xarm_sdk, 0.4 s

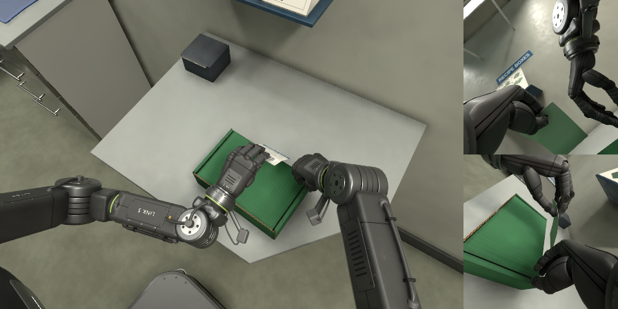R 591 -112 117, 7 -6 -100, 27 96 -4, 9, tips 13 29 105, 17 50 105, 4 50 105, -10 51 102, -23 52 92. L 558 -18 182, 86 3 -50, -50 -2 -86, 0, tips 13 -38 103, 18 -47 105, 3 -46 105, -10 -47 101, -23 -44 92. Base. Camera 329 -186 751, 30 35 -89, 65 -76 -8
right.set_servo_cartesian([590.7, -112.3, 117.3, -177.8, 4.9, 164.4])
right.set_gripper_position(91)
right.move_thumb(12.8, 28.6, 104.5)
right.move_index(17.4, 49.6, 105.5)
right.move_middle(3.7, 50.1, 105.1)
right.move_ring(-10.2, 50.6, 102.0)
right.move_little(-23.3, 52.0, 91.6)
left.set_servo_cartesian([557.8, -17.7, 182.1, -120.3, -0.1, -87.6])
left.set_gripper_position(0)
left.move_thumb(12.8, -37.9, 102.9)
left.move_index(17.6, -46.7, 104.8)
left.move_middle(3.5, -46.4, 104.7)
left.move_ring(-10.0, -46.7, 101.1)
left.move_little(-22.7, -44.2, 92.0)
base.move(0.0, 0.0, 0.0)

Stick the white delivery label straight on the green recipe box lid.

right.set_servo_cartesian([590.8, -112.1, 117.2, -177.8, 5.0, 164.4])
right.set_gripper_position(96)
right.move_thumb(12.9, 29.3, 104.9)
right.move_index(17.5, 50.1, 105.4)
right.move_ring(-10.2, 50.7, 102.0)
right.move_little(-23.2, 52.1, 91.6)
left.set_servo_cartesian([543.5, -17.6, 152.4, -120.3, -0.1, -87.6])
left.move_thumb(12.8, -44.2, 100.6)
left.move_index(17.2, -40.0, 102.1)
left.move_middle(3.5, -43.2, 102.8)
left.move_ring(-10.7, -45.9, 101.4)
left.move_little(-23.5, -44.0, 92.0)
